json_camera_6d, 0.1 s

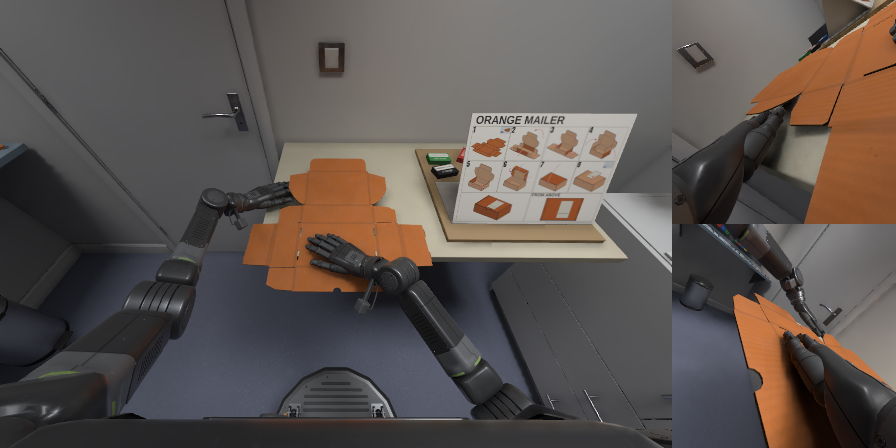R -8 132 688, -30 41 86, -74 -67 6, 31, tips 56 104 74, 27 144 96, 4 155 99, -17 147 95, -40 123 85. L -203 -44 826, 29 39 87, -68 73 -10, 29, tips 56 -104 75, 26 -143 98, 4 -153 102, -17 -145 98, -40 -121 88. Base. Camera 1444, 0 -64 -77
{"right": {"position": [-0.008, 0.132, 0.688], "rotation": [-0.605, 0.615, -0.505, -0.737, -0.673, 0.064], "gripper": 0.031, "thumb": [0.056, 0.104, 0.074], "index": [0.027, 0.144, 0.096], "middle": [0.004, 0.155, 0.099], "ring": [-0.017, 0.147, 0.095], "little": [-0.040, 0.123, 0.085]}, "left": {"position": [-0.203, -0.044, 0.826], "rotation": [0.678, 0.561, -0.475, -0.676, 0.730, -0.103], "gripper": 0.029, "thumb": [0.056, -0.104, 0.075], "index": [0.026, -0.143, 0.098], "middle": [0.004, -0.153, 0.102], "ring": [-0.017, -0.145, 0.098], "little": [-0.040, -0.121, 0.088]}, "base": [0.000, 0.000, 0.000]}

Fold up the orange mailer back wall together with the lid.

{"right": {"position": [-0.007, 0.138, 0.692], "rotation": [-0.605, 0.613, -0.508, -0.739, -0.670, 0.072], "gripper": 0.030, "thumb": [0.056, 0.104, 0.074], "index": [0.026, 0.143, 0.097], "middle": [0.004, 0.153, 0.101], "ring": [-0.018, 0.146, 0.097], "little": [-0.040, 0.123, 0.086]}, "left": {"position": [-0.203, -0.045, 0.826], "rotation": [0.678, 0.561, -0.475, -0.676, 0.730, -0.101], "gripper": 0.030, "thumb": [0.056, -0.103, 0.075], "index": [0.026, -0.143, 0.097], "middle": [0.005, -0.153, 0.102], "ring": [-0.018, -0.144, 0.098], "little": [-0.040, -0.122, 0.085]}, "base": [0.000, 0.000, 0.000]}
